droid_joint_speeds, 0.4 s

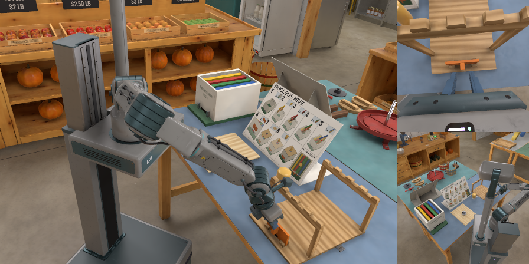R joints 53 69 54 100 -56 30 -29, 620 -66 861, 26 33 -91, 78 -62 -1, 30. Torso joints 601. Base. Camera 671 -856 1668, -32 78 -54, 91 41 5

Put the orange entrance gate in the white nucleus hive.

[-0.17, 0.14, -0.14, -0.13, -0.07, -0.12, 0.05, 0.72, 0.000, 0.000, 0.000, 0.000]
